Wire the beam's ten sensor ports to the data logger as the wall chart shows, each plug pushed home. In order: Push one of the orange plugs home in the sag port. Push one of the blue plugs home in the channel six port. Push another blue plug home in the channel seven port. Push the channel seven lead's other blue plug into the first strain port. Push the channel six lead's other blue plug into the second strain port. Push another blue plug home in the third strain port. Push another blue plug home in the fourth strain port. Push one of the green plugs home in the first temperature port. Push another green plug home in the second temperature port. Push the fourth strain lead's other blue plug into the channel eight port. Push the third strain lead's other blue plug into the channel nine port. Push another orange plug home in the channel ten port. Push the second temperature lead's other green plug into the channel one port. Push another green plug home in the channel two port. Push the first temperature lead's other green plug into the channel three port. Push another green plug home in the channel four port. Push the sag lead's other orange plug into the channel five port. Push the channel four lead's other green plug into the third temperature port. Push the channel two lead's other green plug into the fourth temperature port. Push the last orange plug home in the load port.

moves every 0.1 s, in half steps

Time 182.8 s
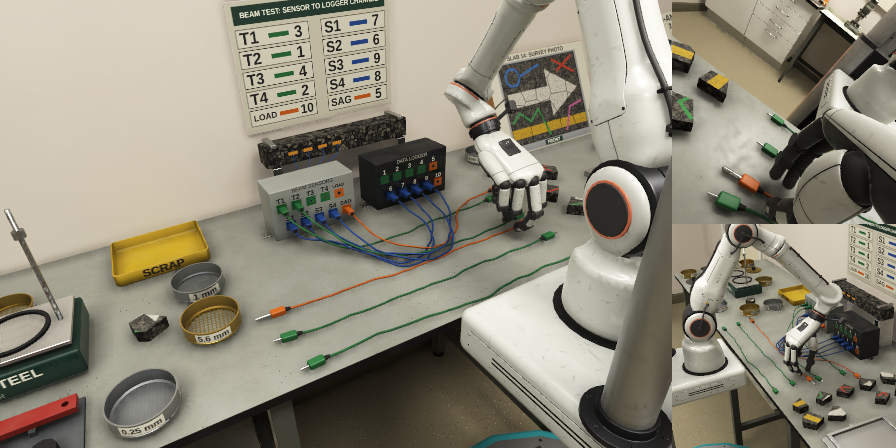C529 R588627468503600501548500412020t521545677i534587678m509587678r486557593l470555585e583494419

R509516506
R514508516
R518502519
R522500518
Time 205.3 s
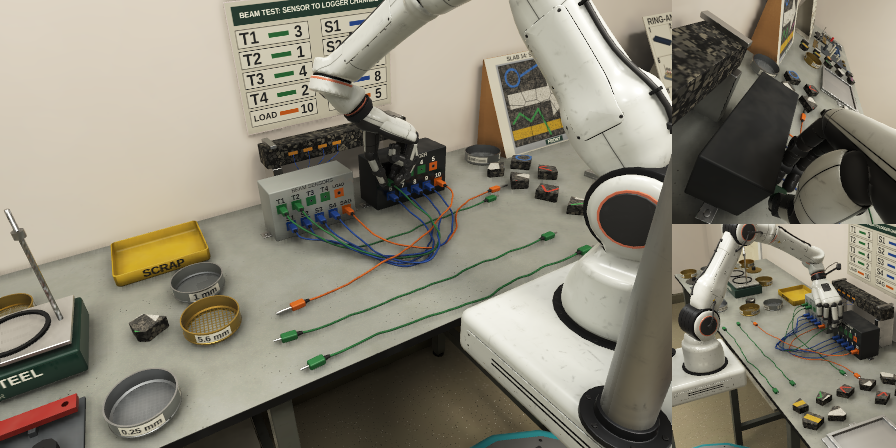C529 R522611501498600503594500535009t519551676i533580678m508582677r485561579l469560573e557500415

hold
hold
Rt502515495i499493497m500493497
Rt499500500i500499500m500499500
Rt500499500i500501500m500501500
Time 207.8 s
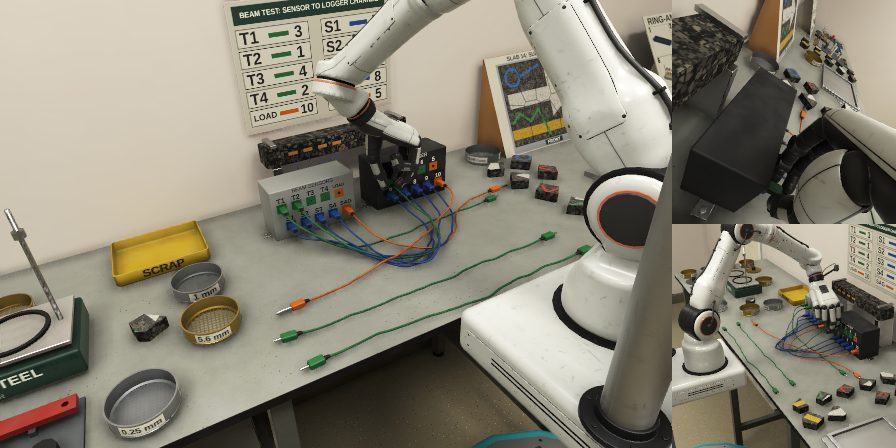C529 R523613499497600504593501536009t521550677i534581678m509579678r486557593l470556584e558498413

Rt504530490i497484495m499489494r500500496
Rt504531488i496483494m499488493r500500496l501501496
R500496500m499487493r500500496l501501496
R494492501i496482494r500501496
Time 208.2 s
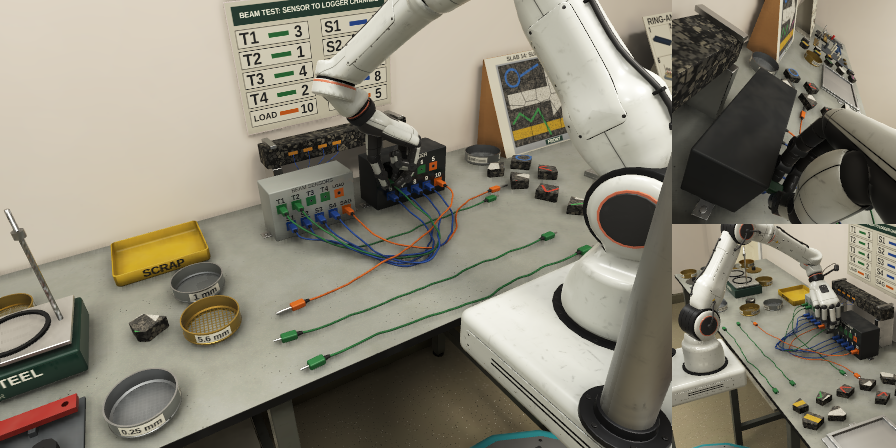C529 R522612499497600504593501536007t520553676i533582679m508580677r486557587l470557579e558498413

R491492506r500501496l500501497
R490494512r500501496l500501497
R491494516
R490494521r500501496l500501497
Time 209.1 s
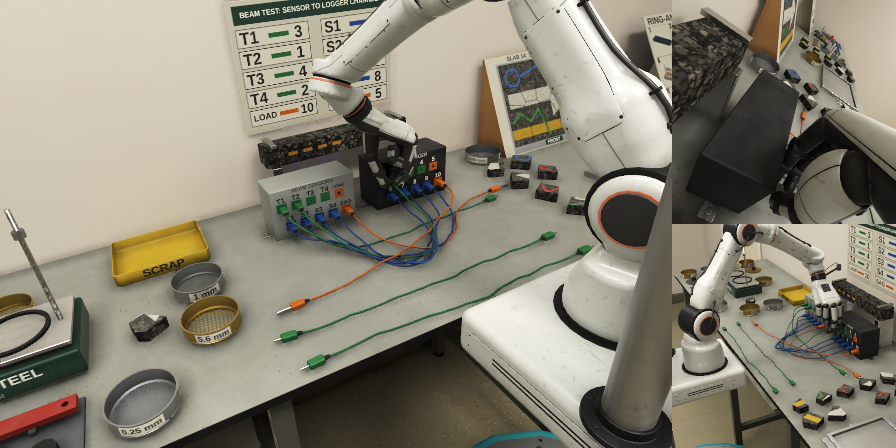C529 R521612501498600503594501535006t519554676i533582680m508580677r486560579l469560572e556500415

R497496507t505526491i498484494m500488495r500501501l501499501
R502498502t504513496i499491496m500495498r500500505l502497504
R502498502t503498500i500501498m500504500r500497511l501498506
R502498502t502493500i500504498m500506500r500498507l501498507
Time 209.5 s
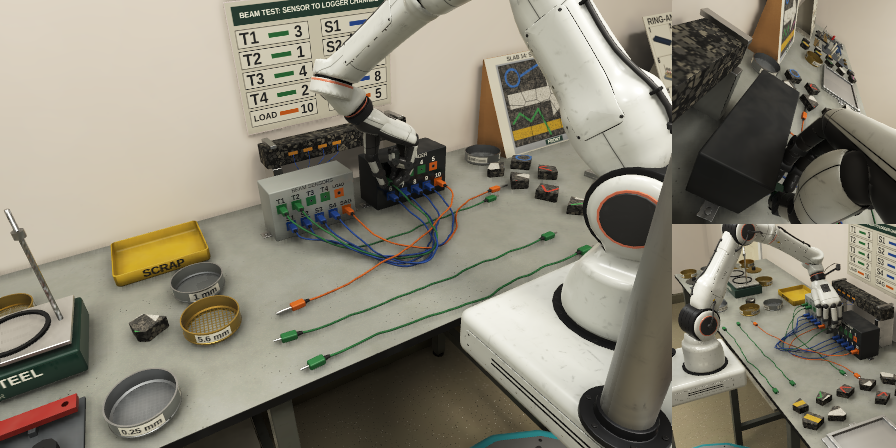C529 R522612501497600504593501536010t520551676i534584678m508582677r486558588l470557577e557499414

R502496502t502493500i500504499m501507500l500499504
R504494499t501494501i500504500r500500503l500499502
R504490499t500498500m500501500l500500502
R505484497t500501500r500500503l500500502
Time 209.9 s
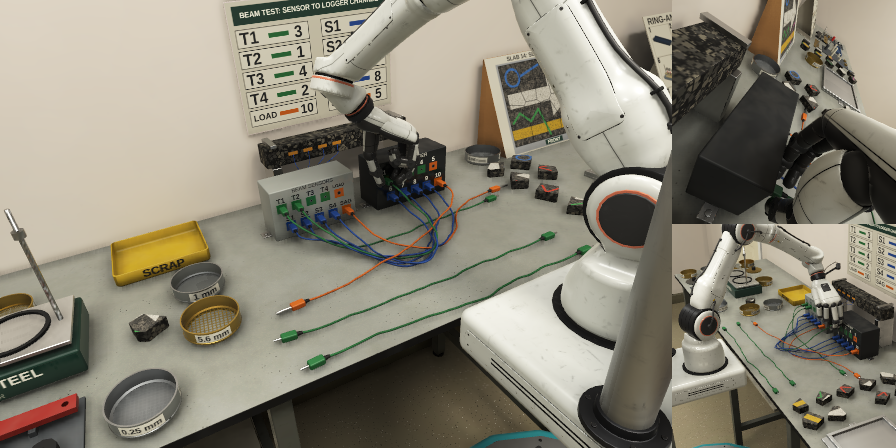C529 R522611501497600504593501536021t521545677i534588678m509588677r486558591l469556582e557499414

R510468490500502500500t500501500r500500503l501500502
R519456482500506500500i500499500l501500502
R536466468500518500500l501500502
R552488458500530498500
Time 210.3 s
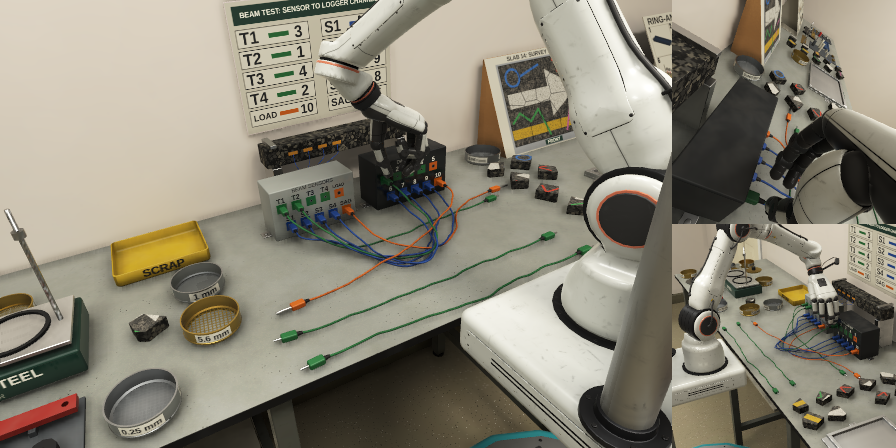C529 R528604496497600505596501527020t521546677i534587678m509587677r486558594l470556584e561495410

R560500455500536498500i500499500
R560504455498536500500
R561506452498538500500
R562504454498538498500
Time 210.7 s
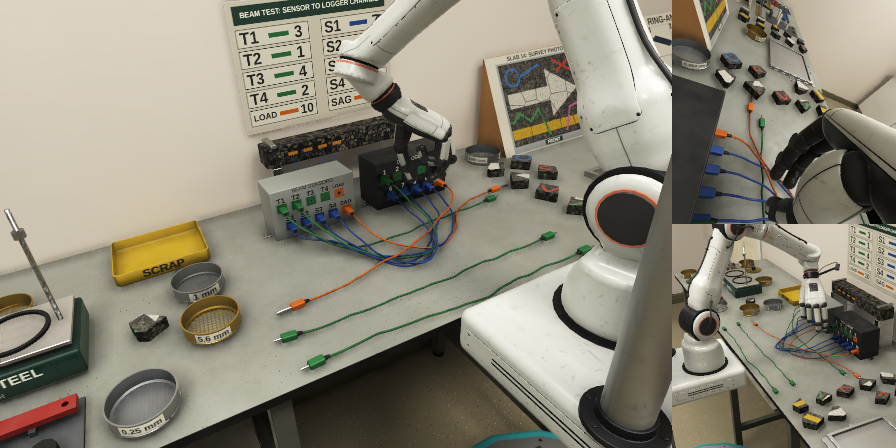C529 R541605486498600506600502499020t521546677i534586678m509587677r486558594l470556584e566492407

R562502454498538498500
R562500454498536498500
R561500452498536498500
R560500455498536498500
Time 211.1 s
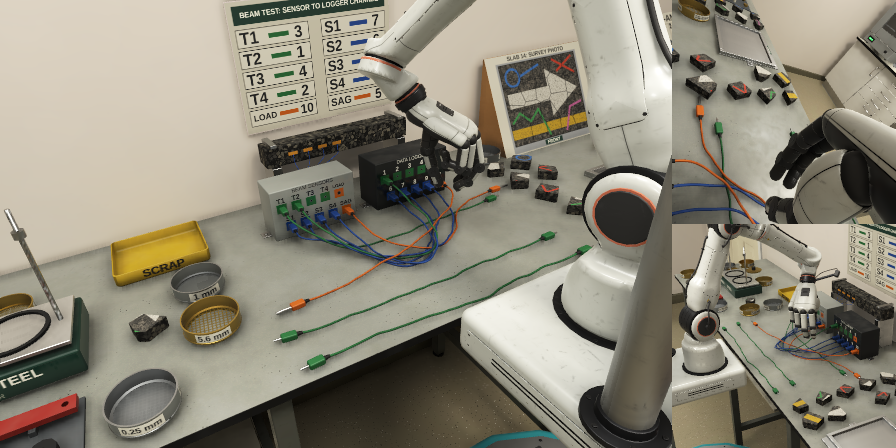C529 R554605477500600505596502472020t521546677i534586678m509587677r486558594l470556584e572489404

R562500454498538498500
R562500454496536499500
R560504455496536499500
R558508455498538498500
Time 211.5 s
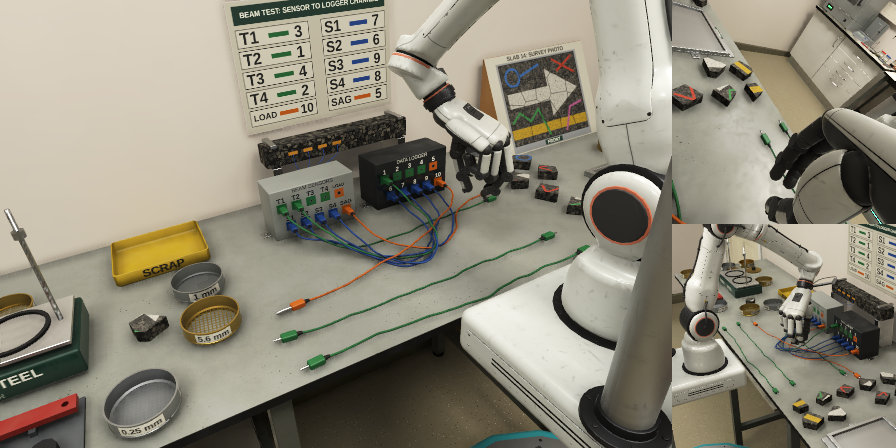C529 R567606467501600504585502447020t521546677i534586678m509587677r486558594l470556584e578487401

R556514457498536498500
R557518459498536498500
R555524460498536498500
R551528461498536498500
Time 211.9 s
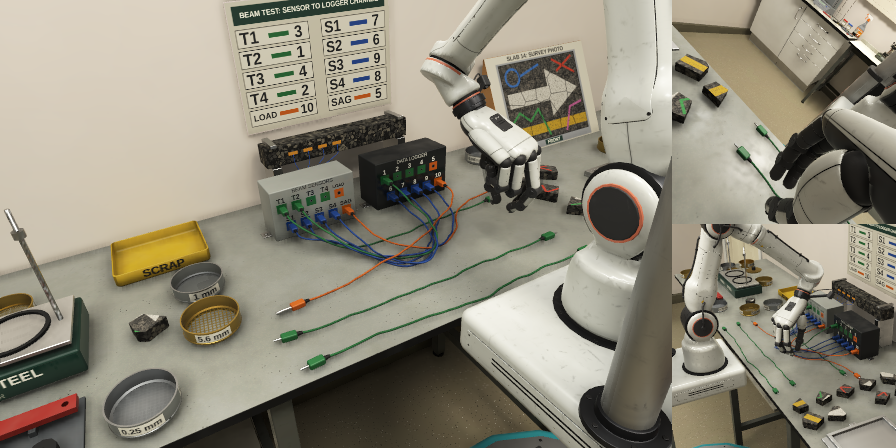C529 R579611459502600503567501426020t521546677i534586678m509587677r486558594l470556584e583486400

R549532461498536498500
R546532466500532500500
R535526474500524500500
R523516483498516498500
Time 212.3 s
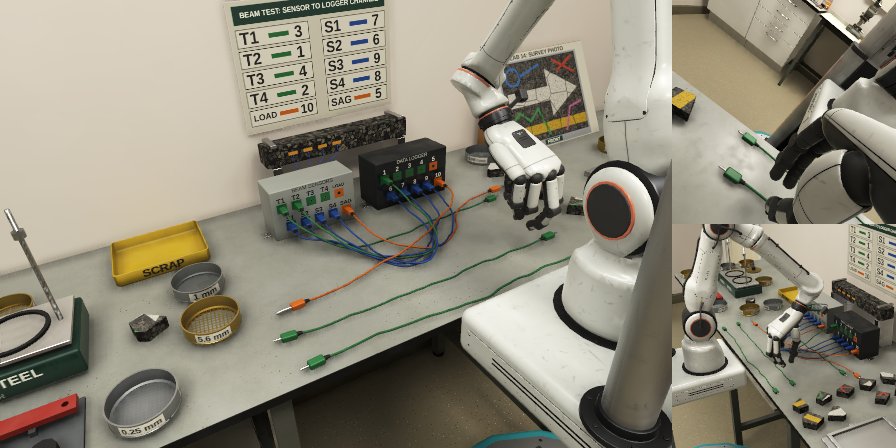C529 R588617452503600502549501413020t521546677i534586678m509587677r486558594l470556584e586486400

R512508491498508498500
R503502497500502500500
hold
hold
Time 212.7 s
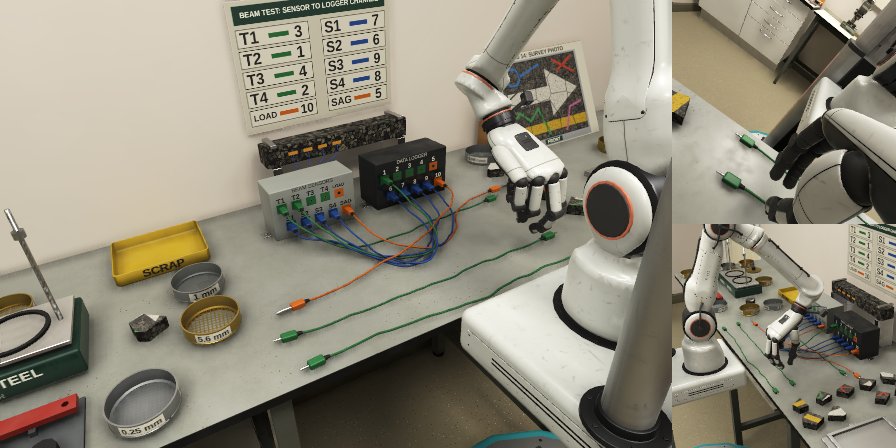C529 R589618451503600502547500412020t521546677i534586678m509587677r486558594l470556584e586486401

hold
R502500500
R509504502
R518510508
R530516516
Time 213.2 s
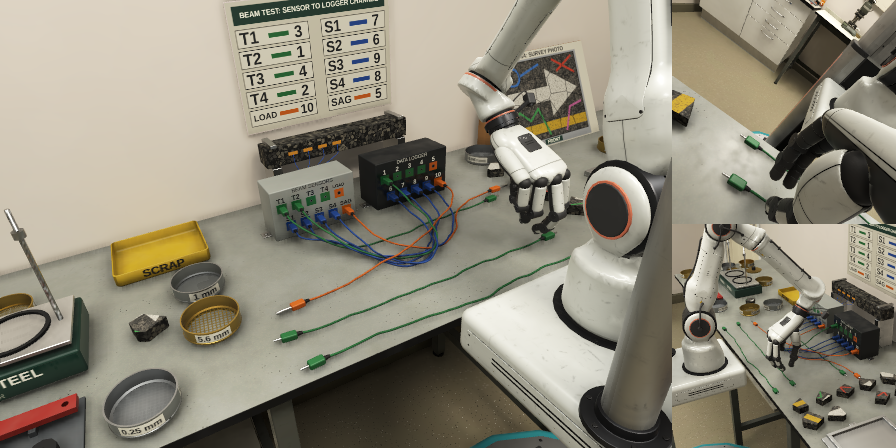C529 R592619453503600502547500412020t521546677i534586678m509587677r486558594l470556584e587486402

R541522520500502500500
R543524521
R539524518
R527522513
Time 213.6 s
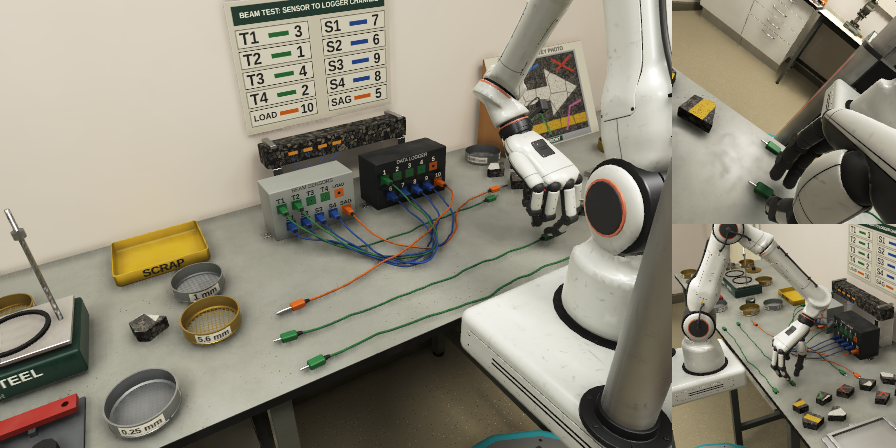C529 R600625457502600501546500411020t521546677i534586678m509587677r486558594l470556584e588489409

R513522505
R505522503
R502522500
R502514500
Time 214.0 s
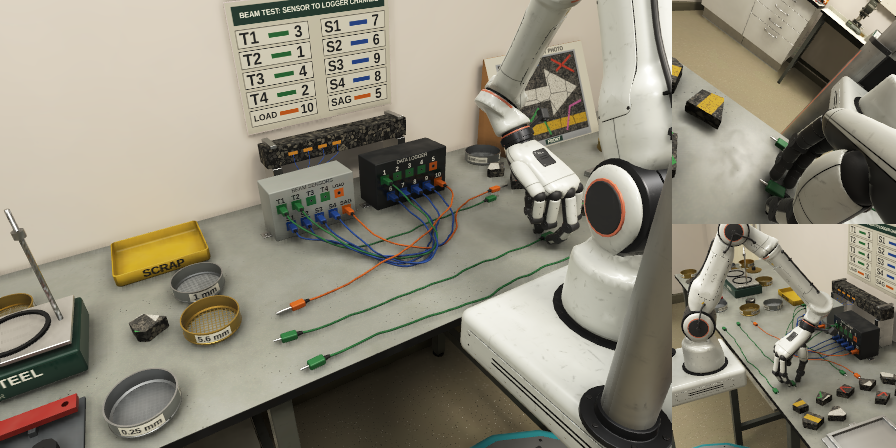C529 R601630458503600502547500411019t521546677i534586678m509587677r486558594l470556584e588491413

R500506498
hold
hold
hold
Rt500504500i500496500m500496500
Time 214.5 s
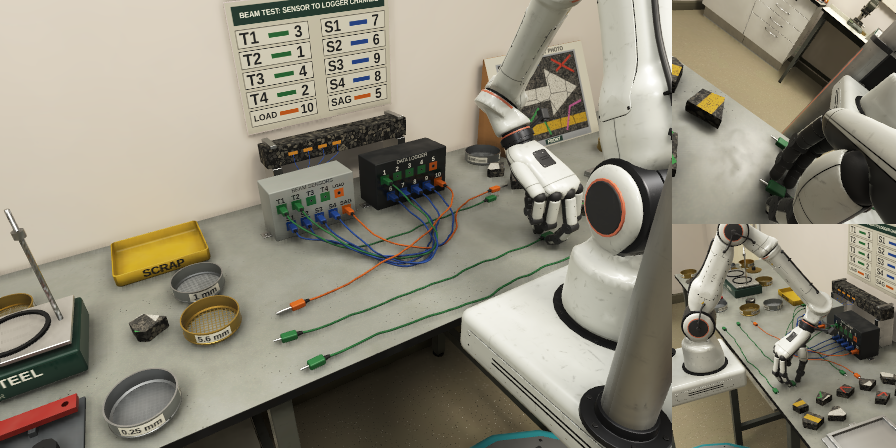C529 R601630458503600502547501412019t522547677i534586678m509587677r486558594l470556584e588490413

hold
Rt500505500i500495500m500496500
Rt500506500i500495500m500496500
Rt500501499i500495500m500496500
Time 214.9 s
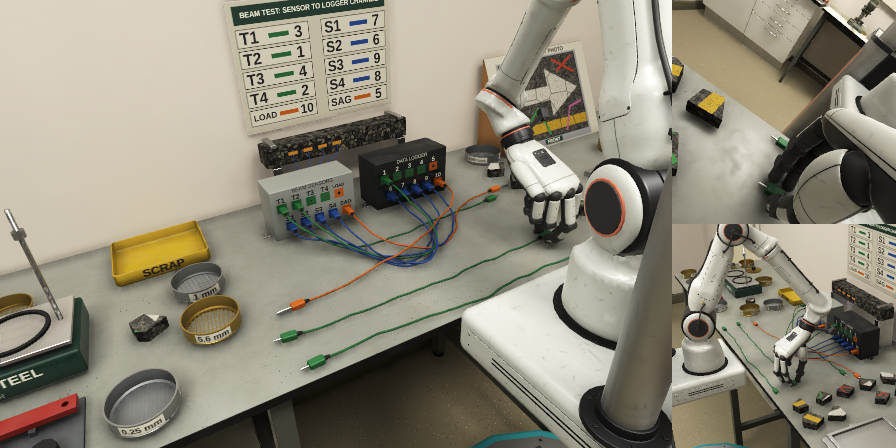C529 R601630459503600503547501412012t522548678i534581678m509582678r486558594l470556584e588490413

Rt500507498i499498499m500498499
Rt501519494i498494497m500494497r500500496l500500497
Rt503530489i498489495m499490494l501500496
R501502496t503531488i498487495m499488494r500500496
R501496496i497486495r500500496l501501496
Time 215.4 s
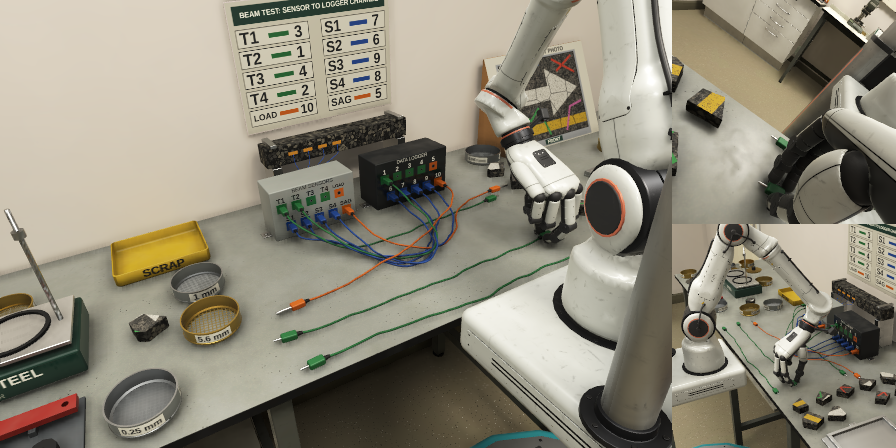C529 R601630458503600502547501412009t522551676i534580678m509582677r486557590l470556581e588490413

R502486498r500500496
R500472502500498500500t503529489r500501496l500501497
R489456506500490500500r500501496l500501497
R475444516500478500500
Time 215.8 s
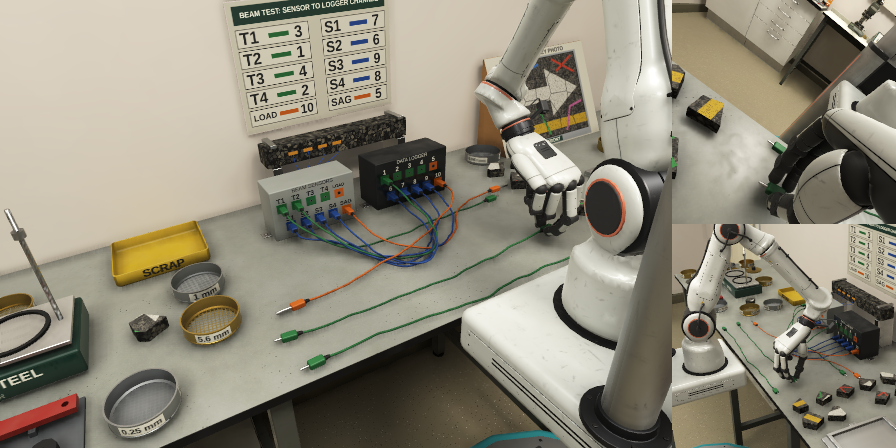C529 R601624459502600502550501413009t521551676i533581678m509581677r486558585l470557576e588489409

R463440520500468500500r500501496l500501497
R460446523500464498500
R456454526500464498500r499501497l500501498
R452460526500464500500
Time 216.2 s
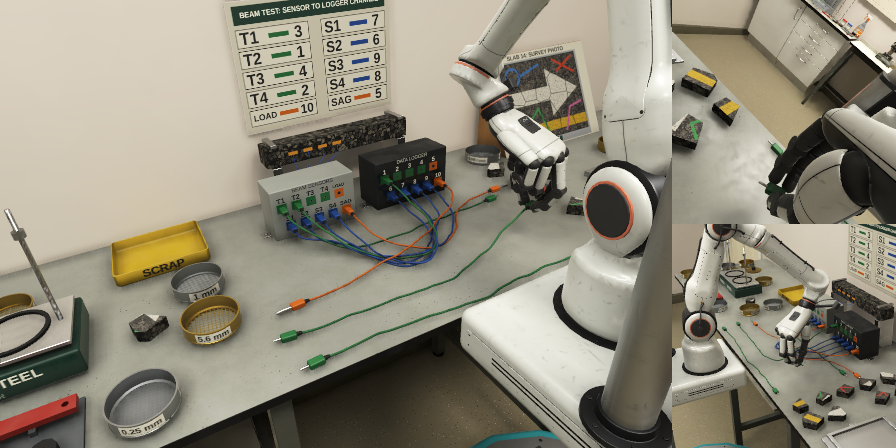C529 R592612464502600503570500429009t521551676i533581678m509581677r486559581l469559573e586486402

R449468527500462500500r499502498l500501499
R447476530500462500500
R445482530500462500500
R444486532502462502500
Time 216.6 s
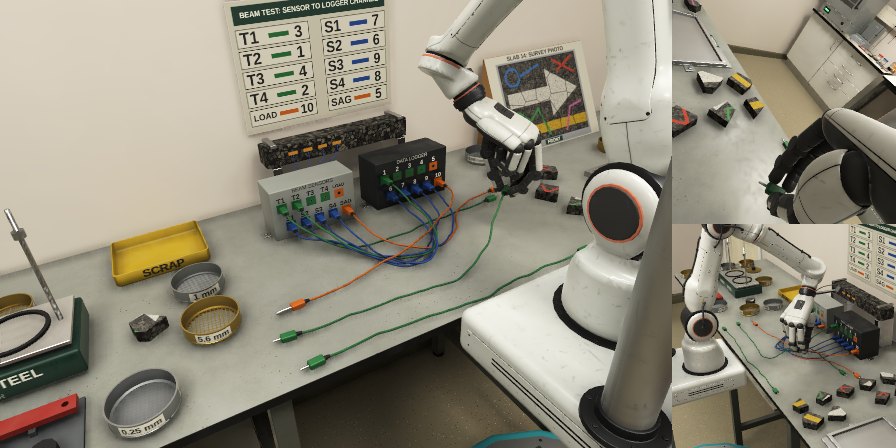C529 R580606470502600503587500452009t521551676i533581678m509581677r485560579l469560572e582486400

R444492532502464502500
R442496535500464502500
R440498535500462502500
R440498535502462502500
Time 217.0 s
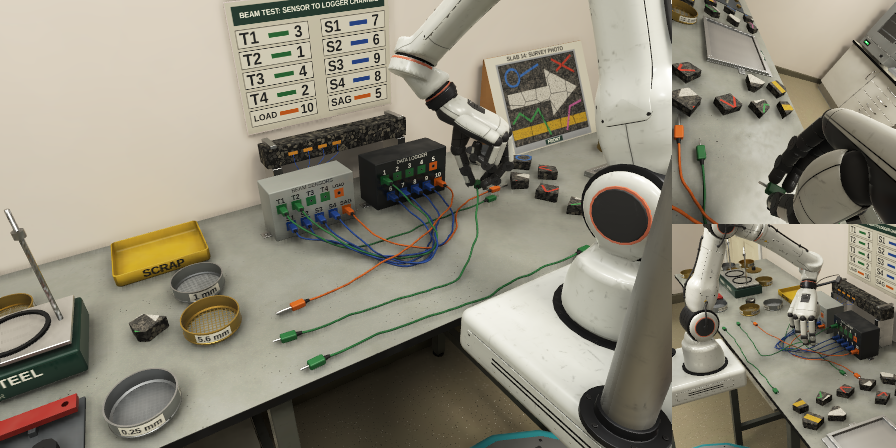C529 R566605478501600503598500478009t521551676i533581678m509581677r485561579l469560572e578487402

R442500533502464502500
R440500533502464502500
R440498535502462502500
R440496535500462502500
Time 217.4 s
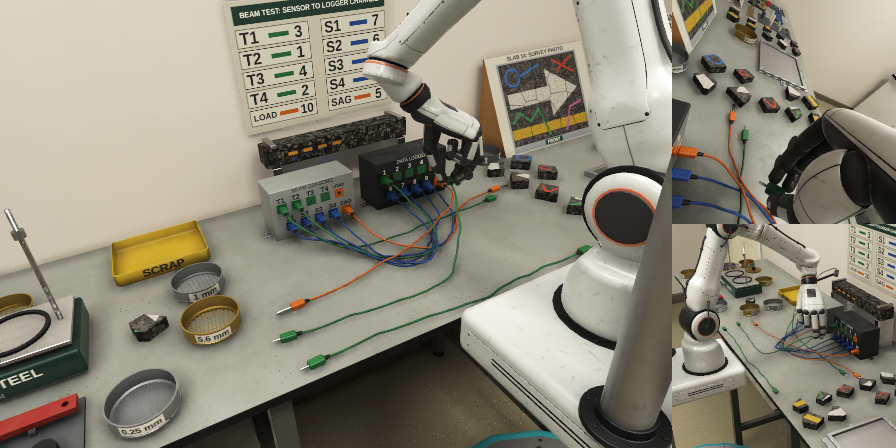C529 R553605485500600504600499506009t521551676i533581678m509581677r485561579l469560572e573489403

R442496535500462502500
R440496535503462503500
R446502534503468503500
R454510532502474502500
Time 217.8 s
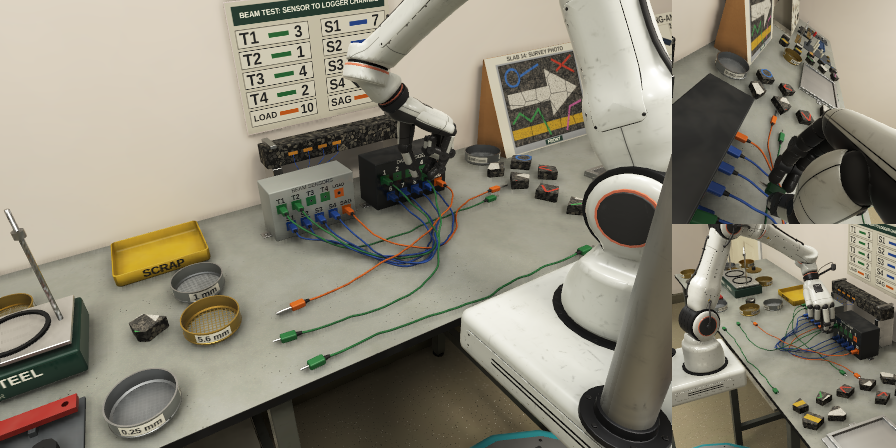C529 R539605493499600503594500533009t521551676i533581678m509581677r485561579l469560572e569491405

R467522529502482502500
R481530525501490504500
R491524514501496504500
R499510506
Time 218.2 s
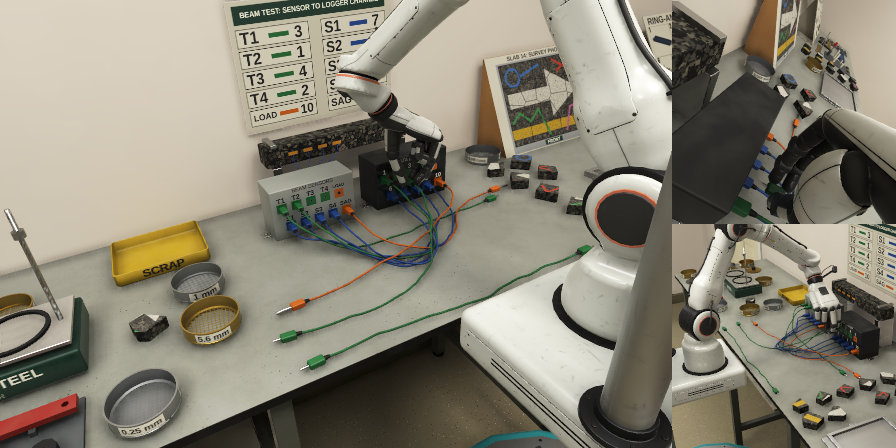C529 R533611498498600503591501542009t521551676i533581678m509581677r485561579l469560572e565494409

hold
hold
hold
R497498507500496500500
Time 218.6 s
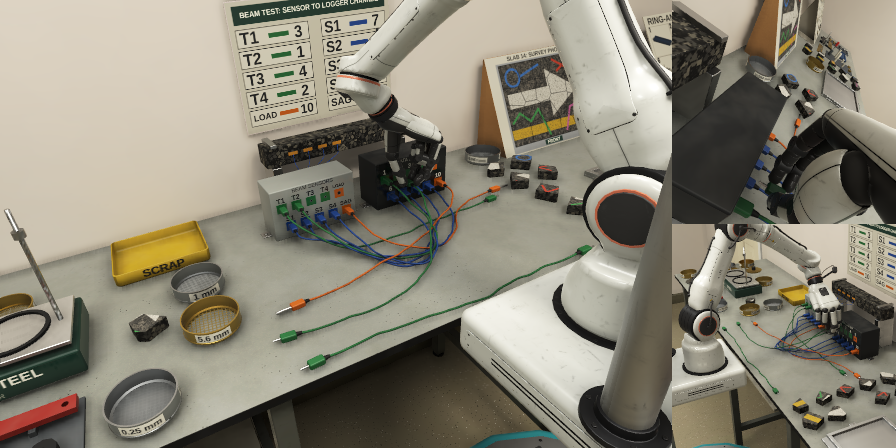C529 R533611498497600504591501542009t521551676i533581678m509581677r485561579l469560572e565494409

R495498515500490498500
R494498518
R495498513
R496498511
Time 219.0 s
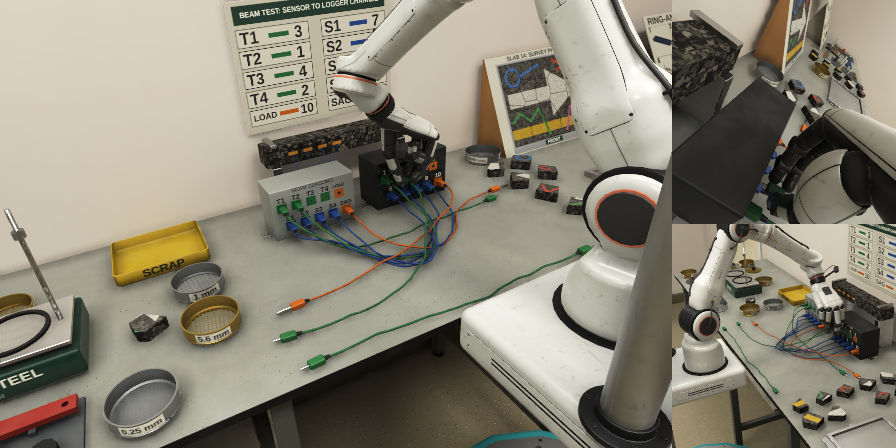C529 R532611502498600503589500546009t521551676i533581678m509581677r485561579l469560572e563495411

R500498508
R499498506502500502500
R497498505
R497498505500502500500
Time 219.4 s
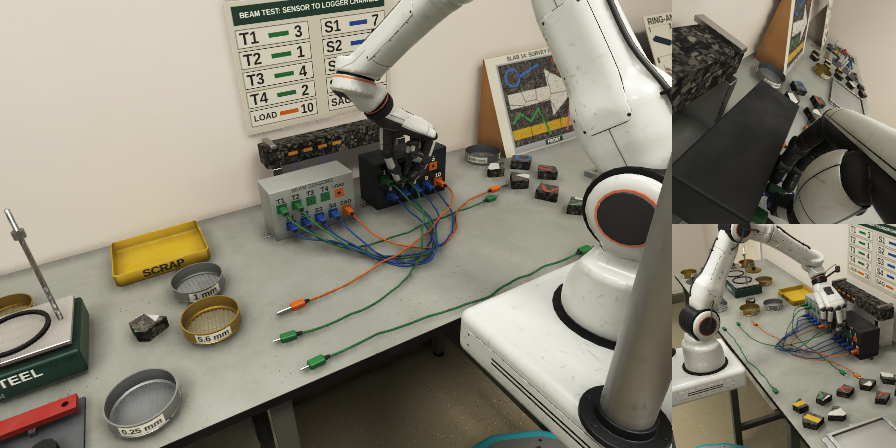C529 R531611503498600504589500546009t521551676i533581678m509581677r485561579l469560572e563495412

R497498507500506500500
R498498509500510500500
R496498509500510500500
hold
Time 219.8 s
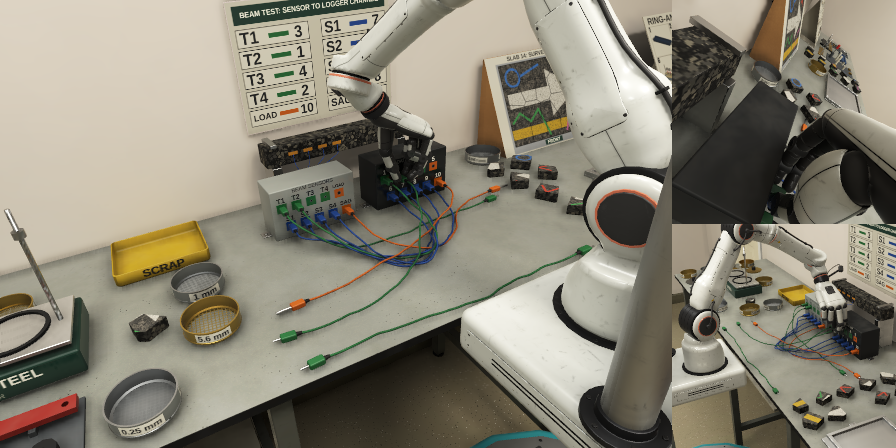C529 R530611505499600503592500540009t521551676i533581678m509582677r485561579l469560572e561497414

hold
hold
Rt502515495i499493497m500493497
Rt499500500i500499500m500499500
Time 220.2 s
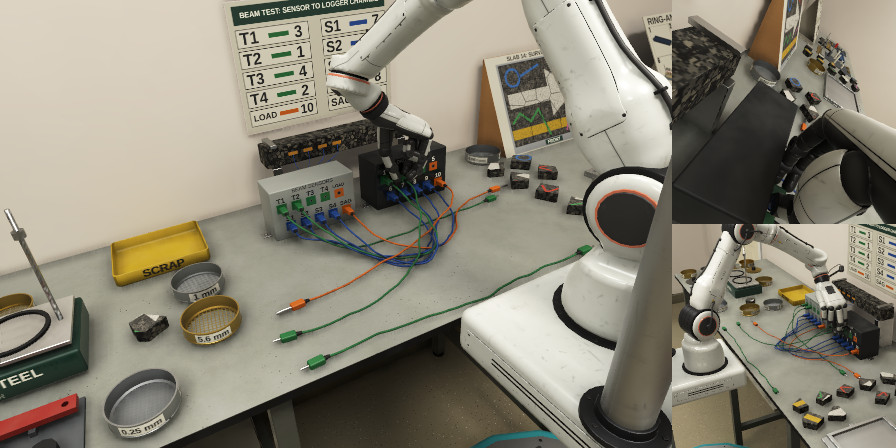C529 R530611505499600503592500539010t521550676i533581678m509582677r485561579l469560572e561498415

Rt500499500i500501500m500501500
Rt500499500i500502500m500502500
Rt500499500
hold
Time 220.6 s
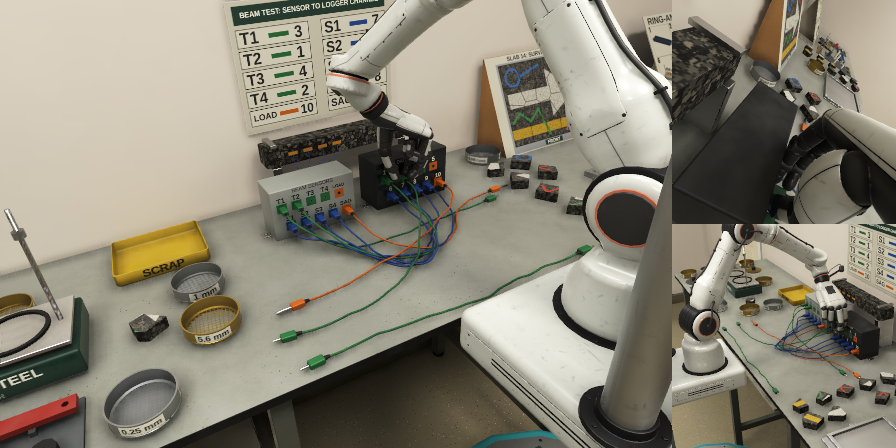C529 R530611505499600504592500539013t520549676i533582678m509584678r485561579l469560572e561498415

R503502495500502502500i500501500
R505506487500506502500t501498500
R507508484500506502500i500501500
R504504489
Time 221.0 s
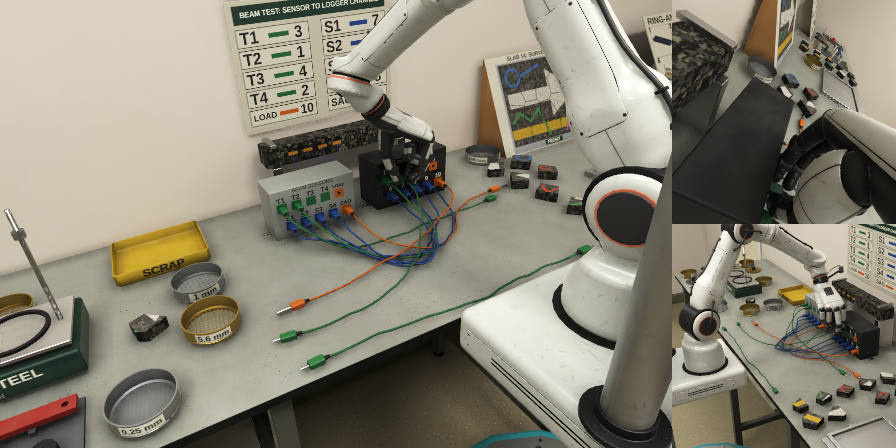C529 R531612503497600505593501536013t522550676i533584678m509584677r485561579l469560572e561497414

Rr501500500l499500500
Rt498496501i500499500m500499500
hold
Rt499496501i501495500m500496500r500497514l502496513
Rt499497501i501500500
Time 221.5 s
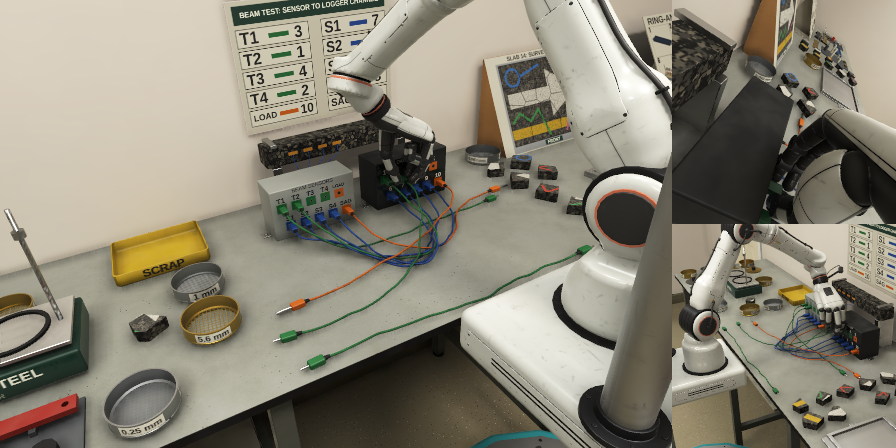C529 R531612503497600504593501536012t522550676i533583678m509583678r487559583l468558576e561497414

Rm500496501l502498509
Rt499498500i500498499m500501500
Rt500509497i499492498m500496497r499500499l501500498
Rt501519494i498487496m499491495r499500496l500500496
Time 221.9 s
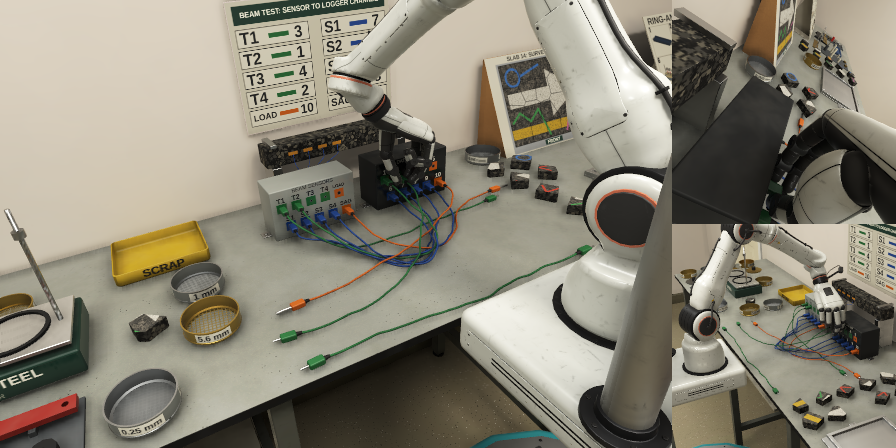C529 R531612503497600504593501536010t522551676i534582678m509581677r486557593l470556584e561497414

R502500498t502527490i497484495m499487494r500500496l501500496
Rr500500496l501501496
R500496500r500501496l501501496
R494494501i496484494m499488495r500501496
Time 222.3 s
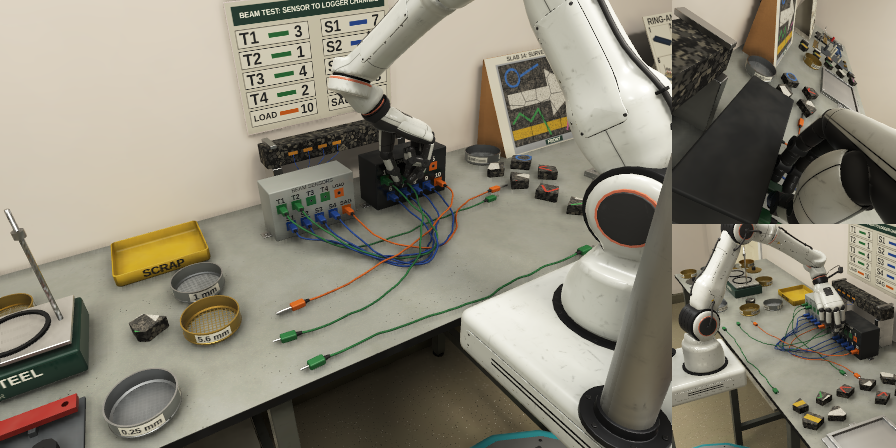C529 R531612503498600504593501536006t522553675i534582679m509579677r486558587l470557579e561497414

R489492506r500501496l500501497
R488494513
R489496517t502526490i497482493r500501496l500501497
R488494521
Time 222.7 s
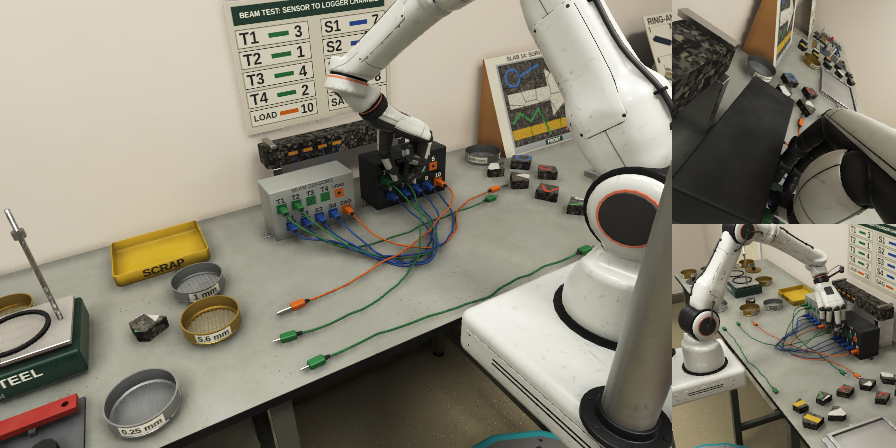C529 R530612504498600503594501535006t521553675i533582679m508578677r486558583l470558575e560498415

R486494521m500488494r499501497l500501497
hold
Rr499502499l500501499
hold
hold
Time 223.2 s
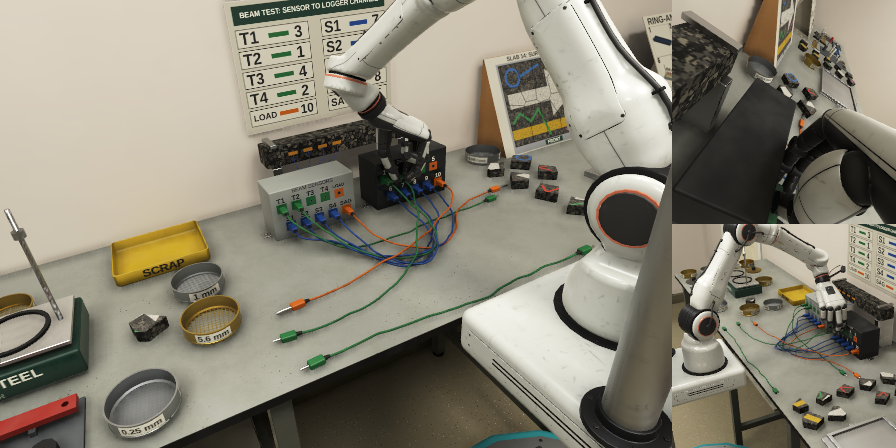C529 R529612505498600503594500535006t521553675i533582679m509579677r485560580l469560572e560499416

R495496507t503523492i498484494m499489495l501500501
R500498502t502511497i499492497m500496498r500499502l501499502
R502498502t500498500i500501498m500505500r500497509l501498506
R502498502t500493501i500504499m501507501r500497512l501498507
